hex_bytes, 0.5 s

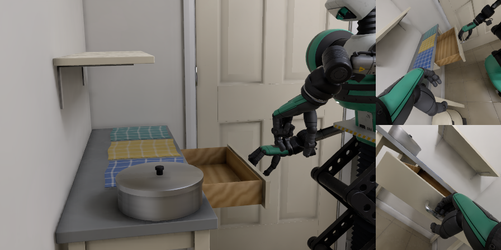R 248 472 1362, -53 84 -8, -83 -54 -16, 29, tips 15 25 124, 21 69 125, 4 67 125, -12 69 122, -28 71 110. L 243 241 864, 0 100 1, 56 1 -83, 47, tips 15 -16 125, 24 -78 125, 6 -78 125, -10 -40 66, -21 -39 60. Base. Camera 1211, 0 21 98, 100 2 0

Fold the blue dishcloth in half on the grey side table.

8CA7F366E8CC85185BB168008008008008008008007D17F48008008008008008008026CD87B8007FF5F182F800800800800800800800800800800800800800800800800800800
